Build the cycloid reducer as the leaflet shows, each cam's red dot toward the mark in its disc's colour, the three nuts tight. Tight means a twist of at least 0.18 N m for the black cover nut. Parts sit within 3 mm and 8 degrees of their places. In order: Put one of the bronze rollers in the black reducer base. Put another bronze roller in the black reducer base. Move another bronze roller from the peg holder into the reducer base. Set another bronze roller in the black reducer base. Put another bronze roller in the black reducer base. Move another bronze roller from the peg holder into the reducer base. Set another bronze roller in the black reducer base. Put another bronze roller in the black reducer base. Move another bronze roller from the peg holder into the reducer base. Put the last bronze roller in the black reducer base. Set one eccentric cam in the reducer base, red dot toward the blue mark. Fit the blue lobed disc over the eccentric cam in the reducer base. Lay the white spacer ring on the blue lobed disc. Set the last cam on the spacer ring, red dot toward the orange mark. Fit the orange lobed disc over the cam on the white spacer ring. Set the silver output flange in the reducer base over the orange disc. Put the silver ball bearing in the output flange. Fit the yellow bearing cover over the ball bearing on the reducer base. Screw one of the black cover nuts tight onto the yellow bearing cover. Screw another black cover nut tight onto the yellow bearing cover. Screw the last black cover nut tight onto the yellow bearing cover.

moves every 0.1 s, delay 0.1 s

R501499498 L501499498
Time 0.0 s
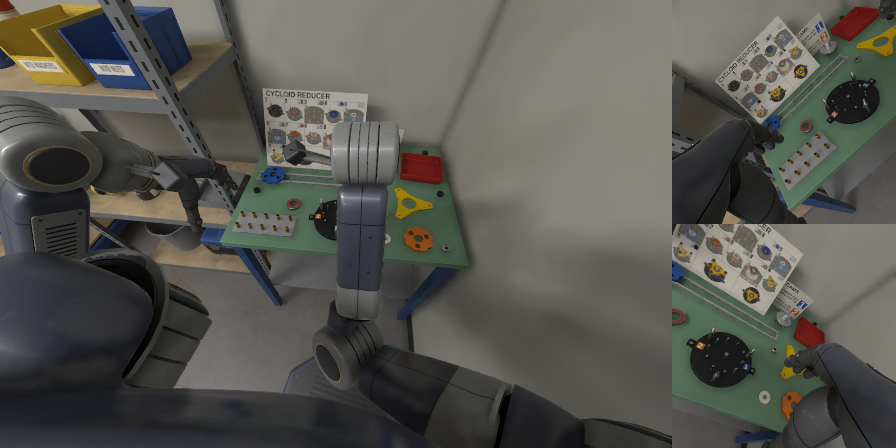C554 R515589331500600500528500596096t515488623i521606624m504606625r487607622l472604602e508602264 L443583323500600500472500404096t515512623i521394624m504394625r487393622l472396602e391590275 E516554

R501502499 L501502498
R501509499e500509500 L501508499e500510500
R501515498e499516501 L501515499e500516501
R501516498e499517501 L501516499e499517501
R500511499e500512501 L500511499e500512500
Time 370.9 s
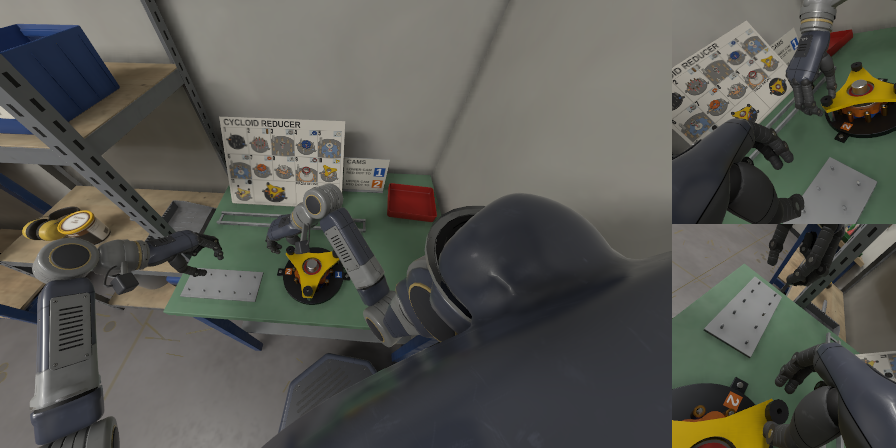C553 R467640335500600500401500514039t515518625i524572625m506572625r490540566l479539559e533631284 L422627317526597502446516417036t515479624i524428625m506427625r490459566l478462559e409615229 E464553

R492500492t501508499
R489500494t503510499
R487500498
R487500502t500512498
R489499507t497512498
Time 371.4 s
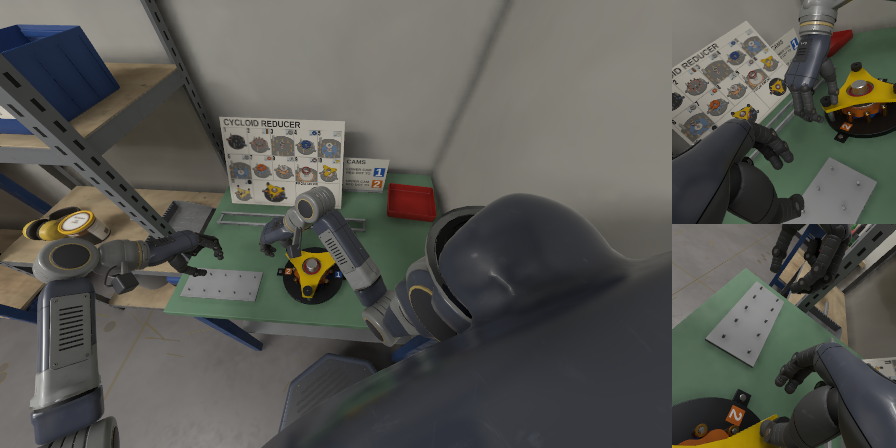C553 R462640332500600499401500514037t519520625i524572625m506572625r490540566l479539559e532631285 L422627317526597502446516417036t515479624i524428625m506427625r490459566l478462559e409615229 E464553

R493499510
R499500511t494503499
R505500510t497498500
R509499508t497495501
R512500504t497492501
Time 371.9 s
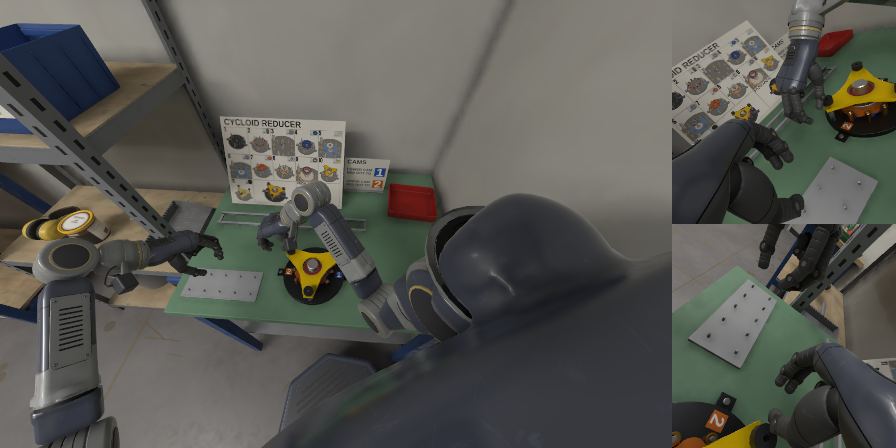C553 R461640338499600500401499514026t514532622i524572625m506572625r490540566l479539559e530630289 L422627317526597502446516417036t515479624i524428625m506427625r490459566l478462559e409615229 E464553

R513500500t499490502
R514501496t500487502
R512501491t503484503
R509501488t505484502
R504501486t508488502
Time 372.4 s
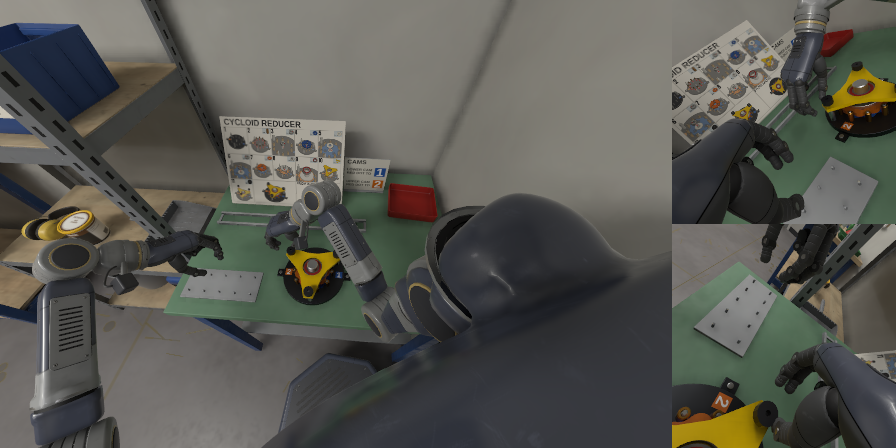C553 R466640336499600500401499514039t510518624i524572625m506572625r490540566l479539559e533631285 L422627317526597502446516417036t515479624i524428625m506427625r490459566l478462559e409615228 E464553

R497500486t508495501
R493500490t503502500
R490500495t500507499
R489500499t498507499
R489499502t498508499
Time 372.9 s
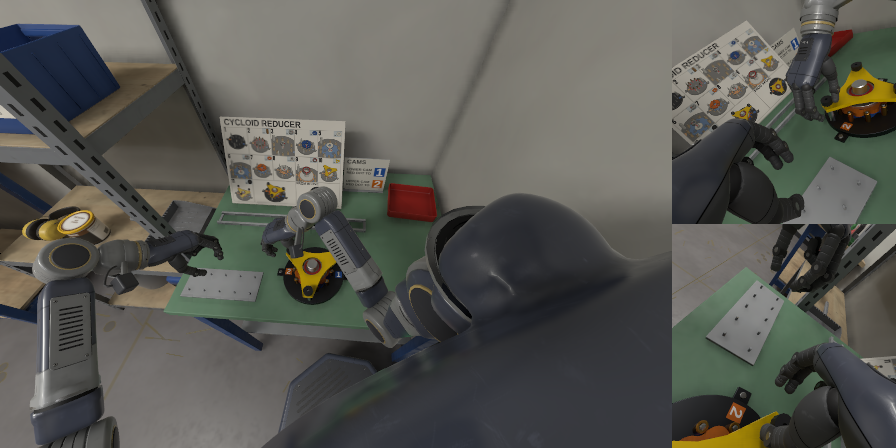C553 R463640332500600499401500513043t518514625i524572625m506572625r490540566l479539559e532631285 L422627317526597502446516417036t515479624i524428625m506427625r490459566l478462559e409615229 E464553

R491499506t497509499
R494499511t495510499
R498499513t493509499
R503499514t489508499
R509500511t489501500
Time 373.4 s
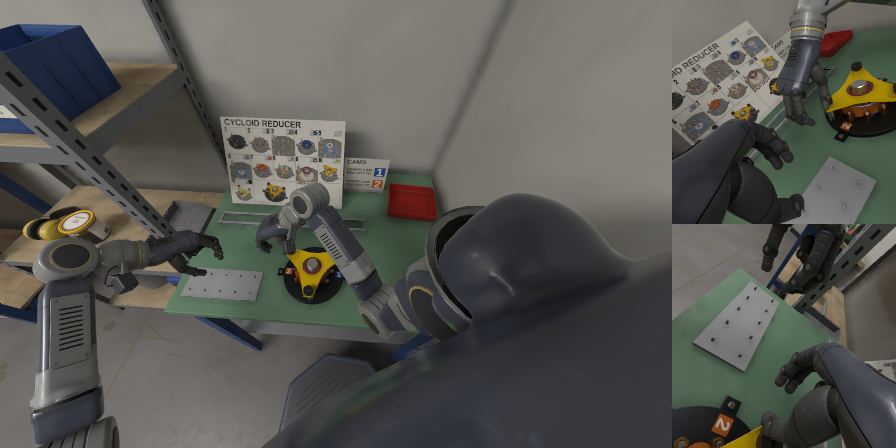C553 R460640336500600499401500514030t519527623i524572625m506572625r490540566l479539559e531630288 L422627317526597502446516417036t515479624i524428625m506427625r490459566l478462559e409615229 E464553

R514501506t492496500
R515501501t495493501
R514501496t498490502
R512500492t502488502
R509500489t505488502
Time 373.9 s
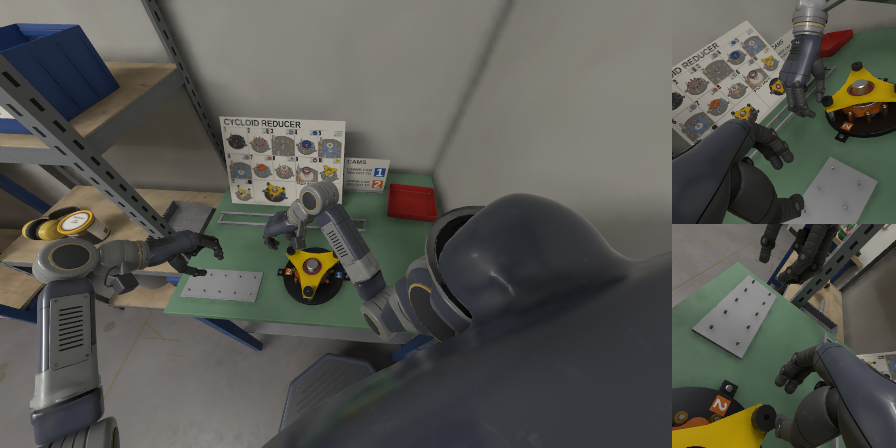C553 R466640337499600500401499514032t506525623i524572625m506572625r490540566l479539559e532630286 L422627317526597502446516417036t515479624i524428625m506427625r490459566l478462559e409615228 E464553

R504501488t508491501
R498500487t509495501
R493500489t508500501
R490500494t505503500
R489500499t503505500
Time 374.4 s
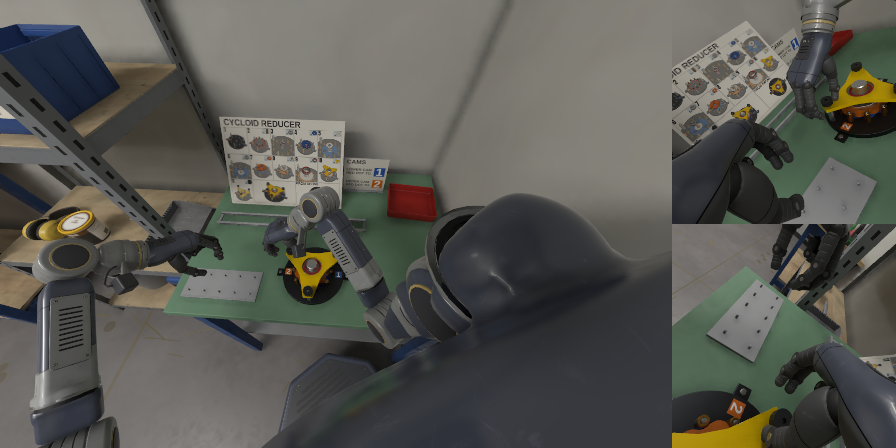C553 R464641332500600500401500514043t517515625i524572625m506572625r490540566l479539559e533631284 L422627317526597502446516417036t515479624i524428625m506427625r490459566l478462559e409615229 E464553

R489499503t501506500
R488499506t499508499
R487499510t497509499
R492500514t494509499
R502500517t493505499
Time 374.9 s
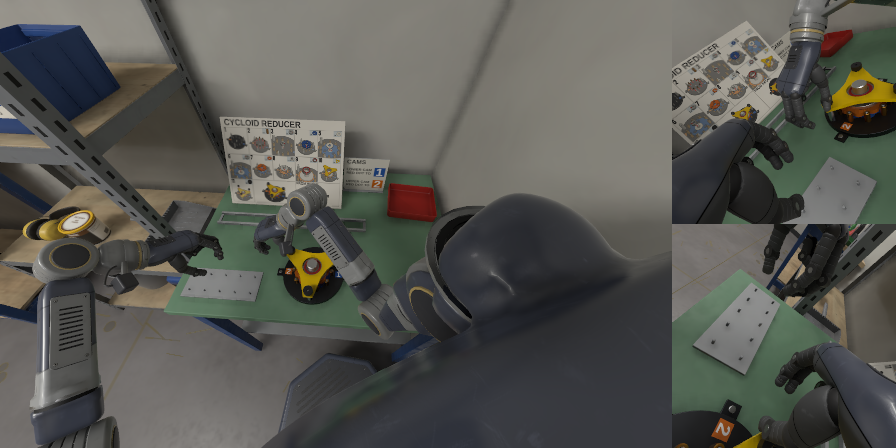C553 R458641336500600500401500514035t518523624i524572625m506572625r490540566l479539559e530630289 L422627317526597502446516417036t515479624i524428625m506427625r490459566l478462559e409615229 E464553

R511499514t497500500
R518499508t499497500
R521499501
R520499495
R517500489
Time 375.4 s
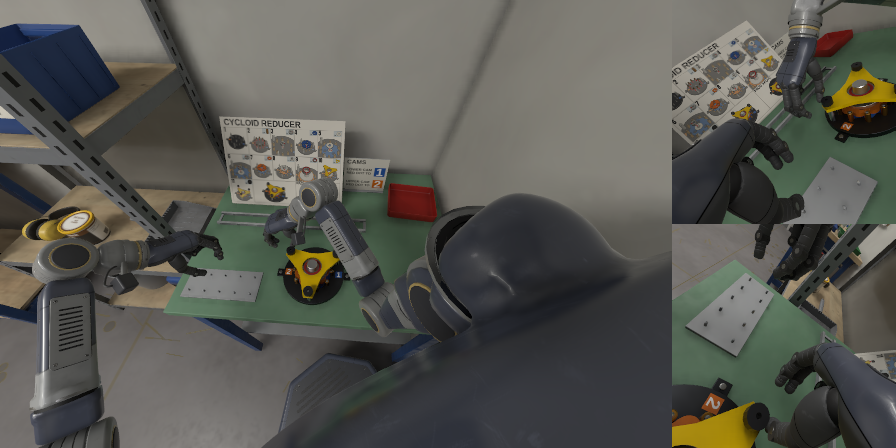C553 R465640340499600500401499514035t515522624i524572625m506572625r490540566l479539559e531630289 L422627317526597502446516417036t515479624i524428625m506427625r490459566l478462559e409615229 E464553

R511500484
R506500485500496500500
R504500492500488500500
R503500498500483500500
R502500500500482500500
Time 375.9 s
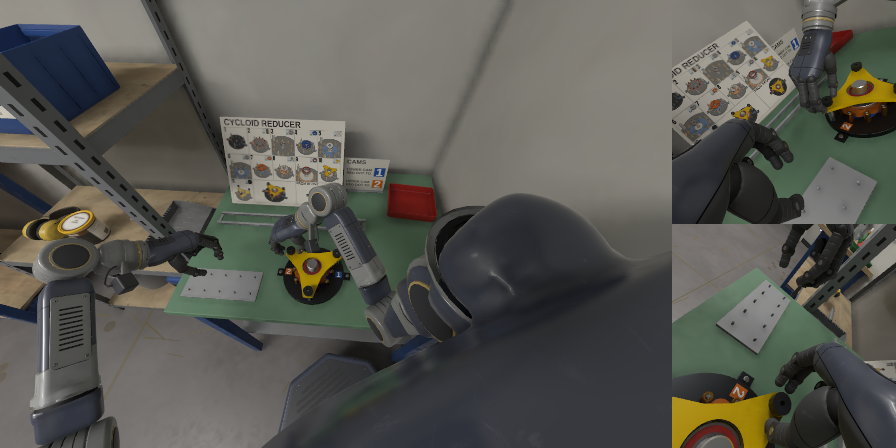C553 R470641334499600500400499498036t515521624i524572625m506572625r490540566l479539559e533631286 L422627317526597502446516417036t515479624i524428625m506427625r490459566l478462559e409615229 E464553

R502500499500486500500
hold
hold
Rt500504500i500497500m500496500
Rm500495500
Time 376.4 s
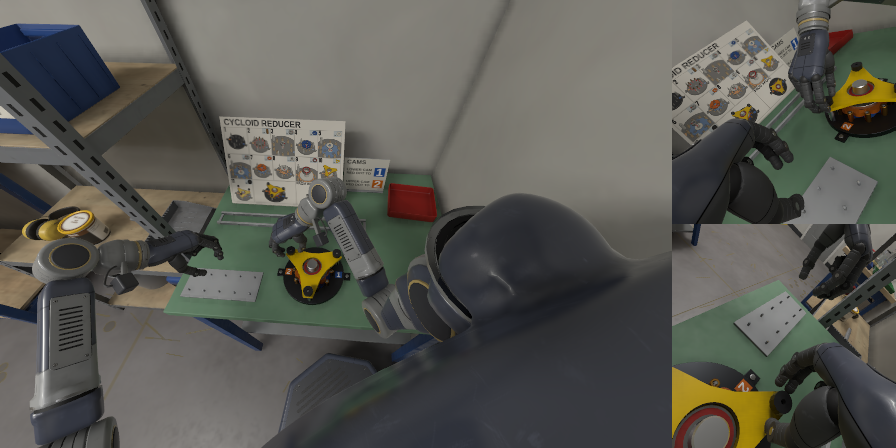C553 R470641334499600500401499486034t515522624i524571625m506571625r490540566l479539559e532630288 L422627317526597502446516417036t515479624i524428625m506427625r490459566l478462559e409615229 E464553

Rt500504500i500496500m500495500
Rt500503500i500497500m500495500
Rt500503500i500496500m500495500
Rt500503500m500498500
Rt500503500i500496500m500501499
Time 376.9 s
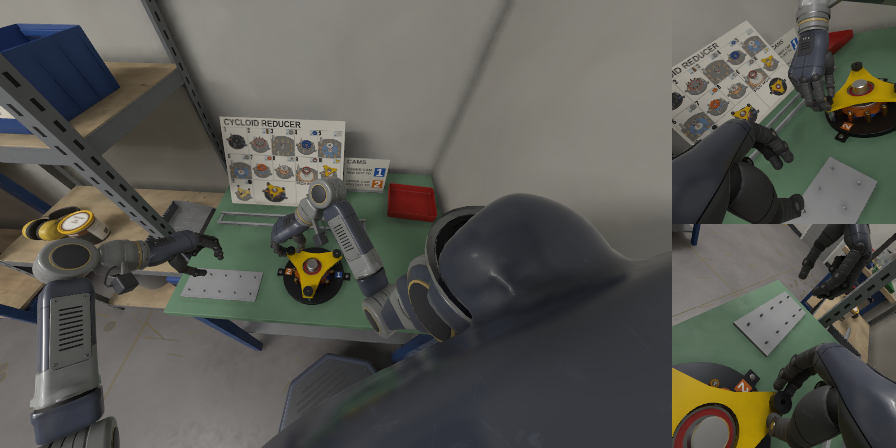C553 R470641334499600500401499486023t515528624i524566625m506565626r490540566l479539559e532630288 L422627317526597502446516417036t515479624i524428625m506427625r490459566l478462559e409615229 E464553

Rt500503500i500497500
Rt500499500i500496500
Rt500505499i500498500m500497500
Rt502519494i499492497m499490497r500500497l500500498
Rt502521493i498491496m499490496l501500497
R501500500500503500500t502522492i498490496m500490496r500500497
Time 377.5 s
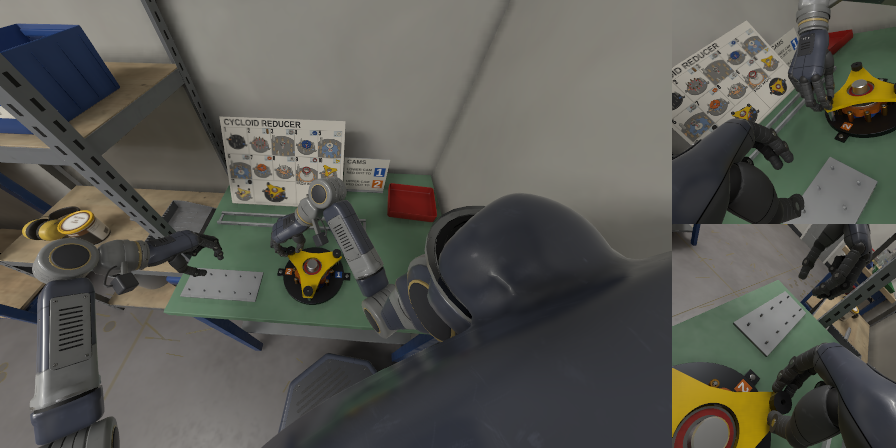C553 R470641334499600500401499486018t515531624i524562625m506564625r490540564l478539558e532630288 L422627317526597502446516417036t515479624i524428625m506427625r490459566l478462559e409615229 E464553

R500500500500522500500t503524491i498489496m500489495r500500497l501501498
R500499499500543499500t503524491i498488496m500488495r500500497l500500498
R501499499500552500500t503528489i498486496m499487495r500500497l500500498
R501500500500553500500t504528488i498486495m500486494r500500497l500500498
R501500500500553500500t505530487i497485495m500485494l500501498
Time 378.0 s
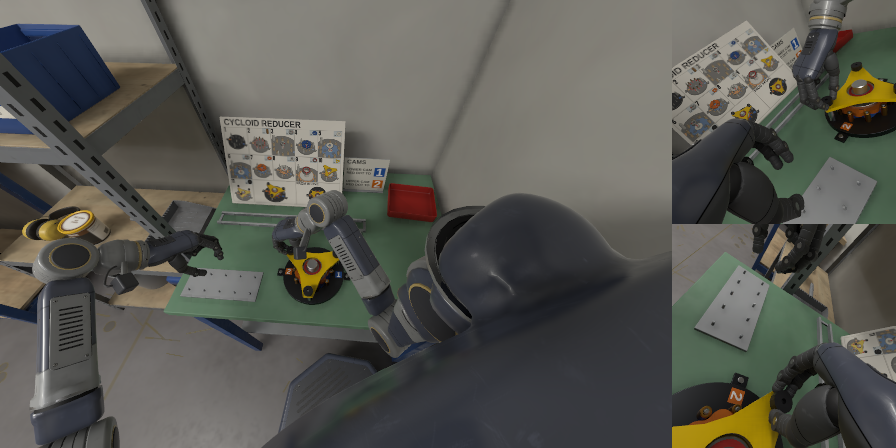C553 R470641334500600499408500538016t514532623i524562625m506564624r490540560l479540555e536632278 L422627317526597502446516417036t515479624i524428625m506427625r490459566l478462559e409615229 E464553

R501500501501554500500m500484493r500501498l500501498
R502500501501554500500t509533485i497485494m499482492r499501498l500501498
R503499501500551500500
R504499502500533499500t513533485m497480491r500501499l500501499
Rt512531485i497488495m497479490
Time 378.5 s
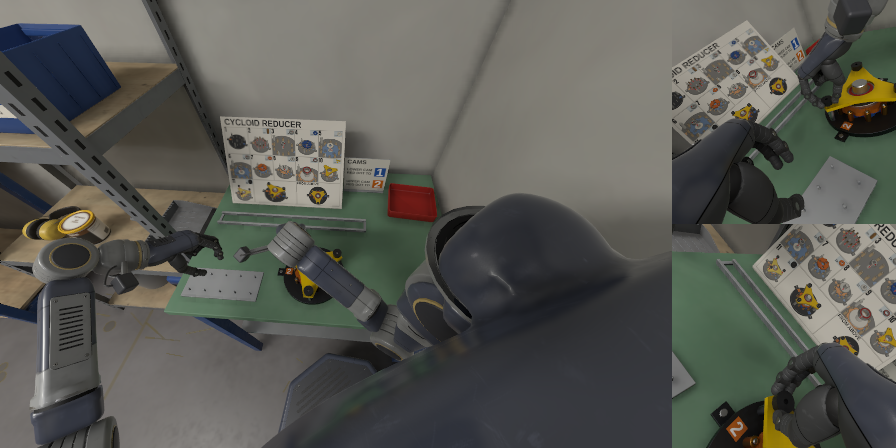C553 R469641334499600500480499598014t510534623i524559624m509566625r490541557l478541552e535632278 L422627317526597502446516417036t515479624i524428625m506427625r490459566l478462559e409615229 E464553

hold
R507499502500502500500t513532485r499501499
R506499502
Rt514532485m496478490r500501499
Rt511524491i497491497m497483493
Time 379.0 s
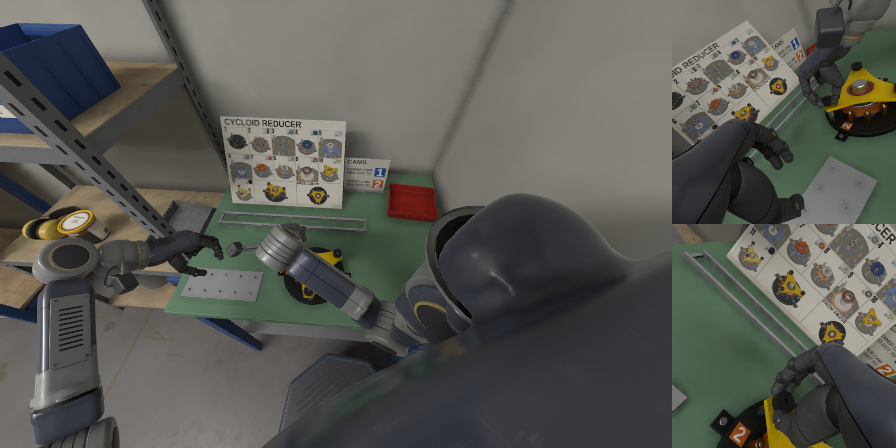C553 R469641334499600501490499600014t510533623i524559624m509566625r490542556l478542551e534632279 L423627317526597502446516417036t515479624i524428625m506427625r490459566l478462559e410615229 E464553

Rt503509498i499497499m500494498
Rt498500500i500501500m502501500r500499500
Rt498498500i500502500m501502500
Rt498498499i500502499m501503499
Rt499497499i500503499m501504499
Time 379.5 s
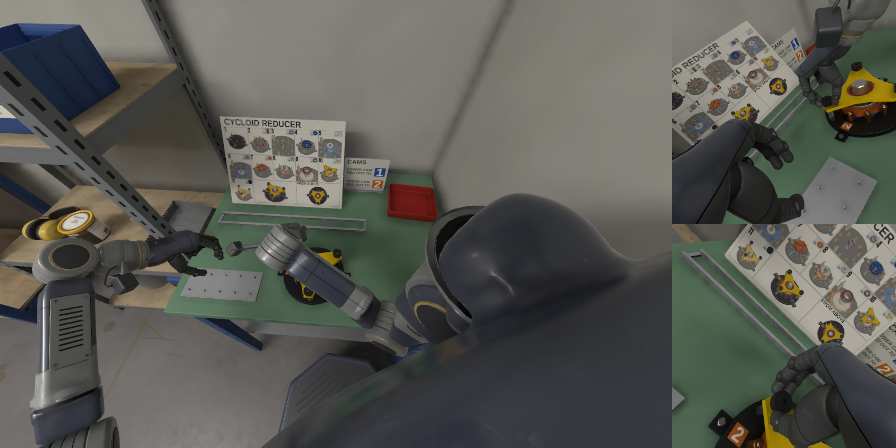C553 R470641334499600501491499600020t511530624i525562625m508568625r490542556l478542551e533632280 L422627317526597502446516417036t515479624i524428625m506427625r490459566l478462559e409615229 E464553

R503500500t501492500i500508500m500505500r500499502l501498502
Rt503492501i499509501m499502501r500499506l500499503
Rt503495501m498500500r500499505l500498505
Rt503499501i499502501l500499504
R501500499500496500500m499499500r500501504l500500502
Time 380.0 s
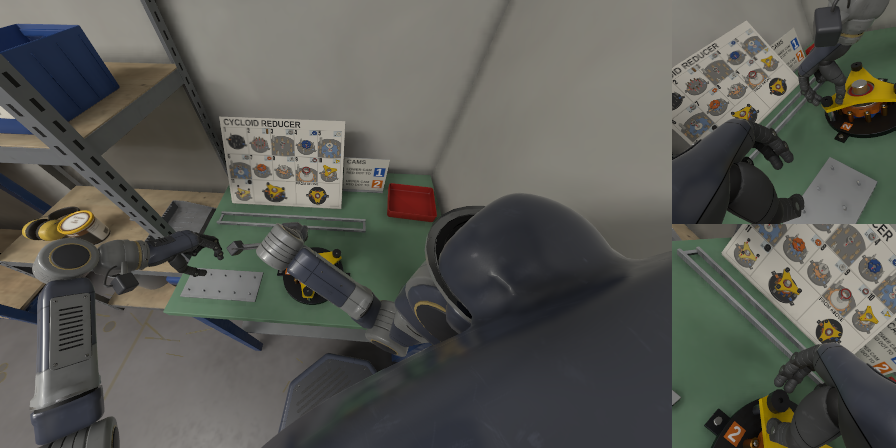C553 R470641334499600501492499600035t513522624i524572625m507572625r490540561l478540556e533632279 L422627317526597502446516417036t515479624i524428625m506427625r490459566l478462559e409615229 E464553

R501500499500478500500i500499500l500500502
R501500500499460500500i500499500r500500502
R501500500500451500500r500499502
R501499500501453501500t500505500i500496500m500496500l501499502
R501499500501471501500t500506500i500495500m500495500
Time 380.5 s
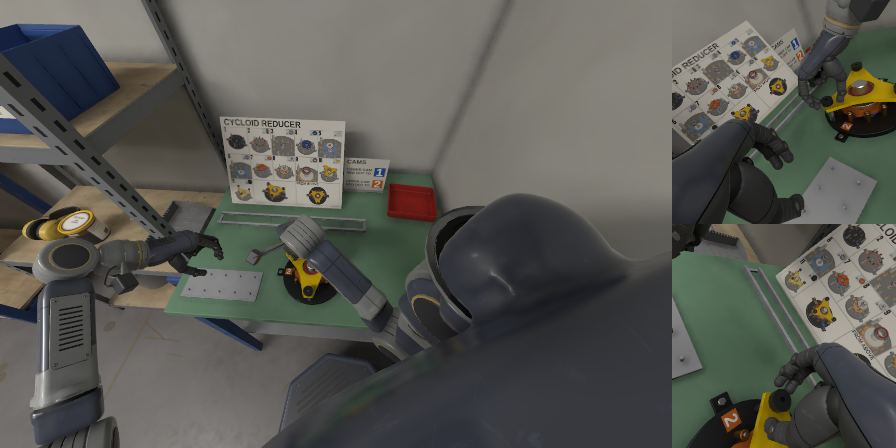C553 R470641334500600500437500577033t515523625i524571625m506571625r490540565l478539558e538632274 L422627317526597502446516417036t515479624i524428625m506427625r490459566l478462559e409615229 E464553

Ri500495500m500495500
R500499499500498500500t500505500i500495500m500495500
Rt500505500i500495500m500495500
Rt500505500i500494500m500499500
Rt500507498i499496499m500496498
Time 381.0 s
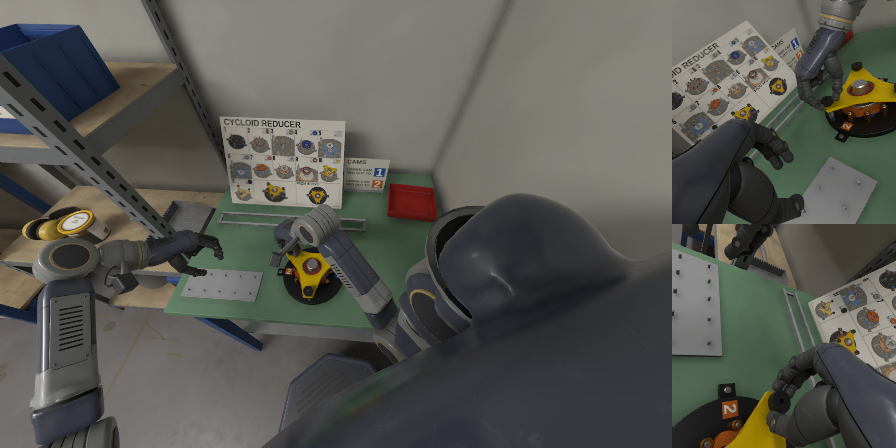C553 R470641334500600500424499565020t515530625i524564626m506565626r490540566l479539560e538632274 L422627317526597502446516417036t515479624i524428625m506427625r490459566l478462559e409615229 E464553

Rt502521492i498490496m499489495r500500497l500501498
Rt503526489i497487495m499486494l501500497
Rr500500497l501500497
R501499499500504500500t503525490i498486495r500500497l501500497
R501500499500522500500t503527489i498485495m500486494
R501500499500540500500t504530487i497483494m500484493r500500497l500500498
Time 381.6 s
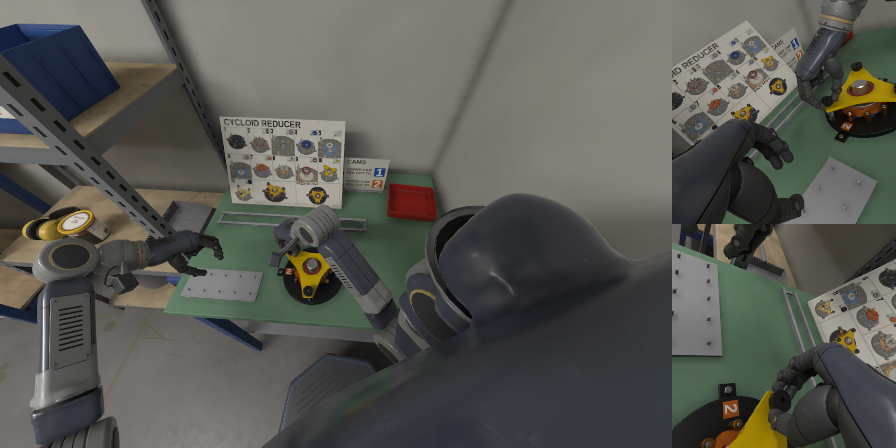C553 R470641334500600500429500570016t514532624i524563625m506563625r491540562l479539556e538632274 L422627317526597502446516417036t515479624i524428625m506427625r490459566l478462559e409615229 E464553

R501499500500548500500t506529488i497485495r500500497l500500498
R502499501500548500500t510530487m499482492l500500498
R503499500500531500500t514533485i496484494m498480491r499501498l500501498
Rt517535484i496485494m497479490r499501498
Rt519535484l500501499
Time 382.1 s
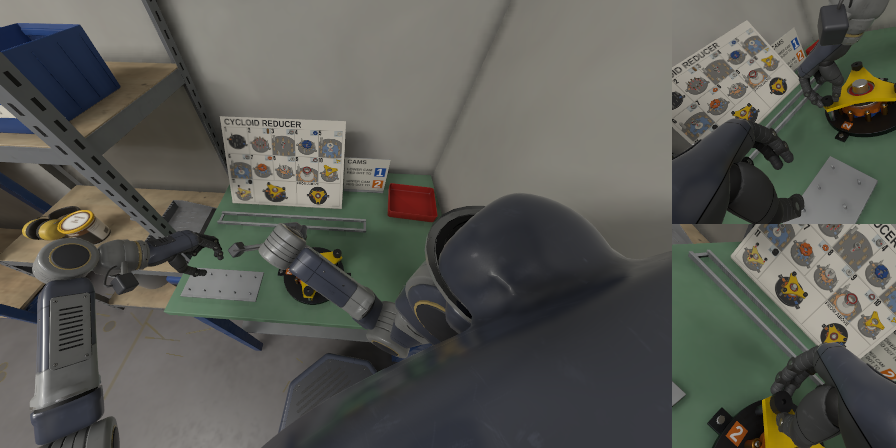C553 R470641334499600501490499600013t505534623i525560625m507564625r490540558l479540552e534632279 L423627317526597502446516417036t515479624i524428625m506427625r490459566l478462559e410615229 E464553

Rt520535484m499479490r500501499l500501499
R502499500500501500500t519534483i496482492m502484492
Ri495480491r500501499l500501499
Rt509518494i497490497m501492497
Rt499500500i499500500m499500500r500499500l500499500
Rt499499500i499502500m499501500r500499501l500499501
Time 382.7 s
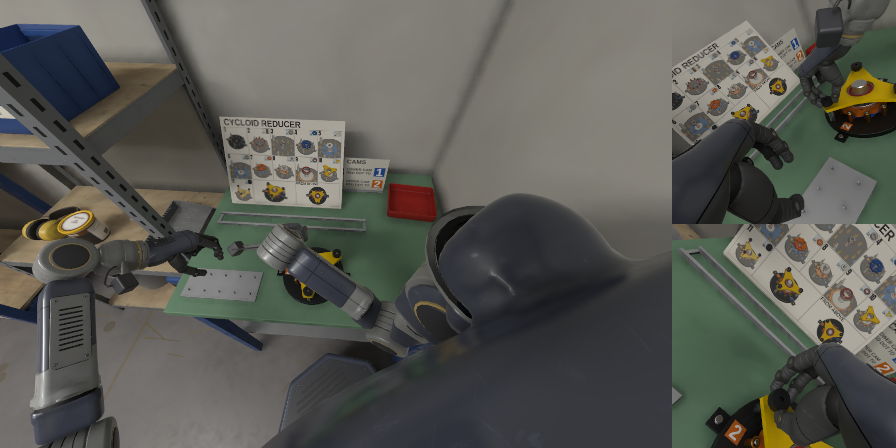C553 R470641334499600501491499600012t508534623i526562625m504561625r490542556l478541551e533632279 L422627317526597502446516417036t515479624i524428625m506427625r490459566l478462559e409615229 E464553

Rt500498500i499503500m499502500
Rt501498500i500504500m499503500
Rt503492500i500507500m500508500r500500502l501500502
Rt506489500i499507500m502508500
Rt506492501i498504500r500500504l501499505
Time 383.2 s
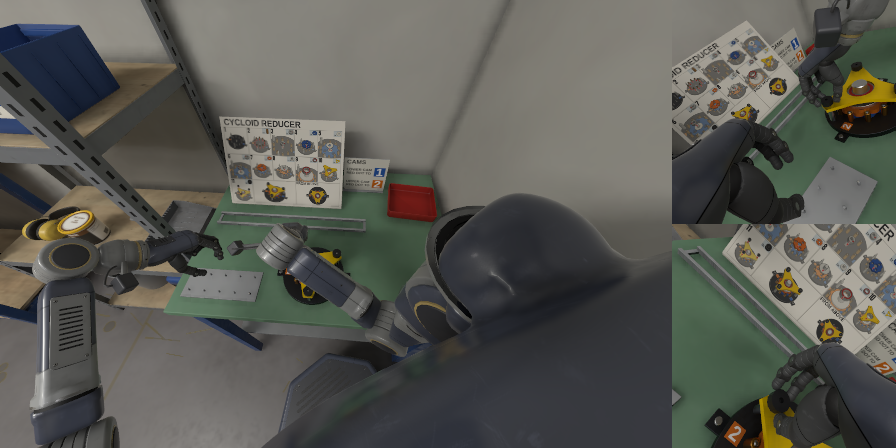C553 R470641334499600501491499600022t508529623i526568625m502565625r490541558l478540552e533632279 L422627317526597502446516417036t515479624i524428625m506427625r490459566l478462559e409615229 E464553

Rt504497501m503502501l500499503
Rl500500503
R501500499500488500500t501501500r500500502l500500502
R501500499500468500500t501501500r500500502
R501499499500454500500r500500502l500500502
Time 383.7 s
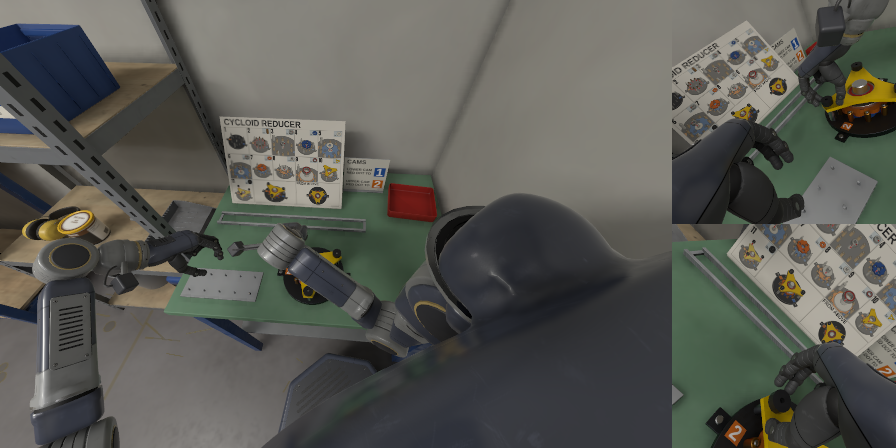C553 R470641334500600500477500597034t514522624i524572625m506571626r490540563l478540558e536632277 L422627317526597502446516417036t515479624i524428625m506427625r490459566l478462559e409615229 E464553

R502499500500450500500r500500502
R501499500501461501500t500505500i500495500m500494500r500500502l501500501
R500499500501482502500r500500502
R501499500500496501500t500505500i500495500m500494500
R501499499t500504500i500495500m500494499
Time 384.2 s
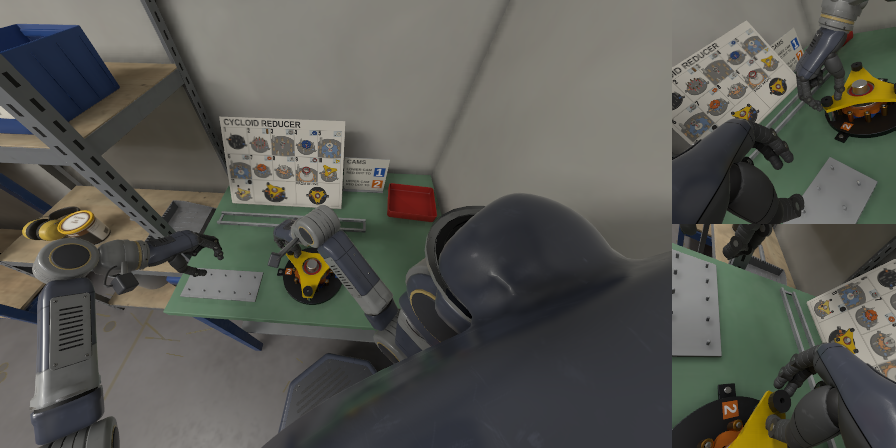C553 R470641334499600501425499566026t515526624i524568625m506566626r490540566l479540559e538632274 L422627317526597502446516417036t515479624i524428625m506427625r490459566l478462559e409615229 E464553

R501499499500500500500t500504500i500495500m500499499
Rt500504500i500495500
Rt501506498i499496499m500495498
Rt502517494i498491497m500489496r500500497l500500498
Rt503525490i498487495m499485494
Ri498487495r500500497l500500497
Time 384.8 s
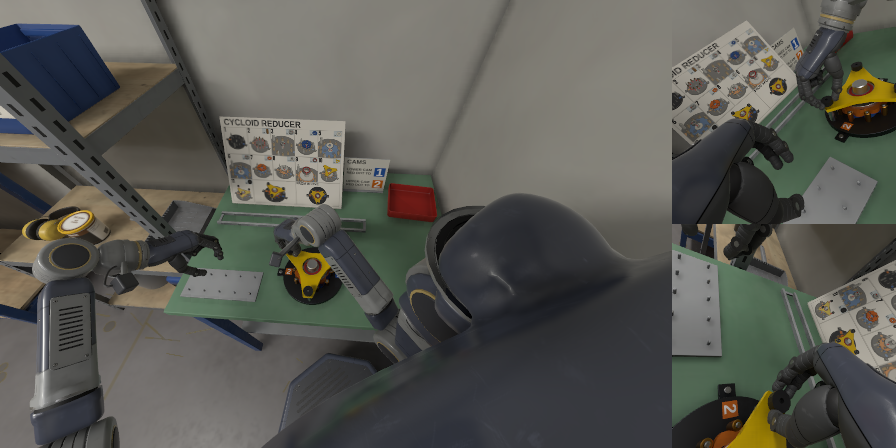C553 R470641334499600500424499565017t515531624i524563625m506563625r490540564l479540558e538632274 L422627317526597502446516417036t515479624i524428625m506427625r490459566l478462559e409615229 E464553

R501500499500511500500t502524491r500500497
R501500499500532500500r500500497l501500498
R501500499500546499500r500500497l501501498
R501500500500550499500t507527489i497486495m500485493r500500497l500501498
R502499500500540500500t511529487i497485494m500482492l500500498
